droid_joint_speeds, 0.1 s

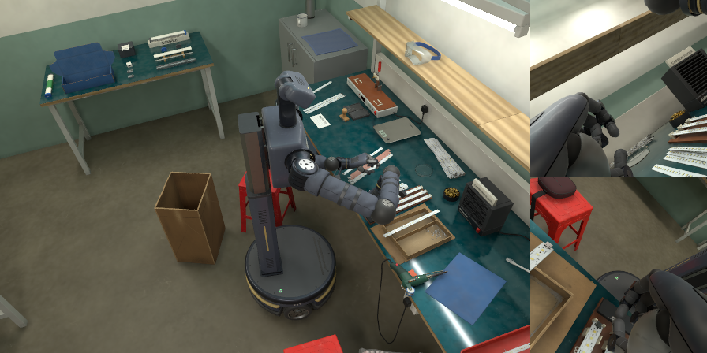R joints 75 37 -99 102 97 -97 -134, 390 -186 793, 9 3 -100, -94 -33 -9, 0, tips 17 39 107, 19 53 108, 7 44 68, -9 41 61, -21 40 55. L joints -15 12 -29 116 -81 -16 82, 475 47 841, 82 -23 -53, -51 15 -85, 8, tips 17 -31 107, 18 -63 108, 7 -44 74, -10 -40 66, -21 -39 59. Torso joints 655. Base. Camera -104 -1379 2293, 1 72 -70, 99 -11 -10

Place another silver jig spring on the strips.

[0.02, -0.46, 0.10, -0.71, 0.16, -0.20, -0.14, 1.00, 0.000, 0.000, 0.000, 0.000, 0.000, 0.000, 0.000, 0.000, 0.000, 0.000, 0.000, 0.000, 0.000, 0.000, 0.000, -0.01, -0.01, -0.01, 0.01, -0.01, -0.01, -0.02, 0.92, 0.000, 0.000, 0.000, 0.000, 0.000, 0.000, 0.000, 0.000, 0.000, 0.000, 0.000, 0.000, 0.000, 0.000, 0.000, 0.000, 0.000, 0.000, 0.00]
